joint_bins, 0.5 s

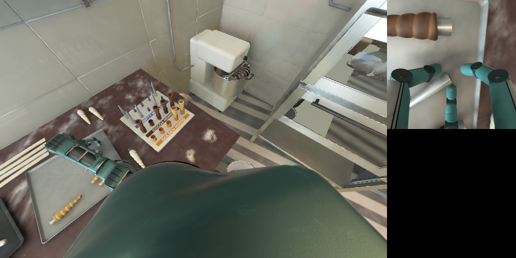R joints -37 40 67 5 -74 135, 566 311 806, 27 -27 -93, -28 -94 19, 37, tips 0 -27 152, 23 13 152, -24 14 153. Torso joints 594. Base. Camera 89 -32 1472, 44 -24 -86, -48 -88 0

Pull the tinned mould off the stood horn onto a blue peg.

99 122 129 73 135 142 40 128 132 127 123 125 127 133 125 126 128 128 128 128
